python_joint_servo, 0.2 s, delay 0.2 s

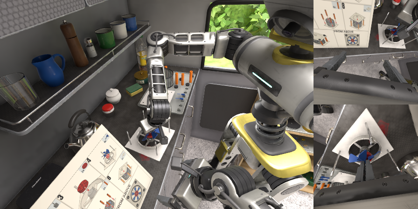R joints 93 24 -112 107 74 -92 -27, 417 -149 950, 16 -41 -90, 93 37 0, 3. L joints 79 61 -96 135 52 -49 37, 390 105 1004, 44 -47 -77, -74 -67 0, 110. Torso joints 483. Base. Camera 441 306 1491, -10 -74 -66, -98 20 -8
right.servo_j([1.616, 0.424, -1.957, 1.859, 1.291, -1.610, -0.475])
right.gripper.move(0.003)
left.servo_j([1.384, 1.073, -1.675, 2.360, 0.909, -0.850, 0.652])
left.gripper.move(0.110)
torso.move(0.483)
base.move(0.000, 0.000, 0.000)

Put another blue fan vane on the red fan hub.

right.servo_j([1.611, 0.415, -1.985, 1.850, 1.281, -1.581, -0.472])
right.gripper.move(0.000)
left.servo_j([1.396, 1.076, -1.670, 2.365, 0.929, -0.857, 0.648])
torso.move(0.476)
